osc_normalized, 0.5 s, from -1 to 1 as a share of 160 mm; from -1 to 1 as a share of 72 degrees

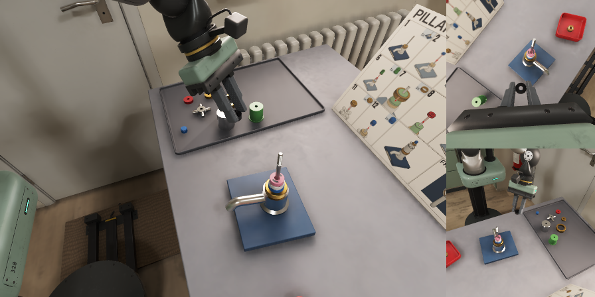R 634 55 208, 28 -33 -90, -77 -64 0, 22. Base. Camera 527 -292 530, 13 63 -76, 95 -31 -9

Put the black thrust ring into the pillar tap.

[0.217, -0.615, 0.156, 0.000, 0.000, 0.000, 1.00, 0.000, 0.000, 0.000]
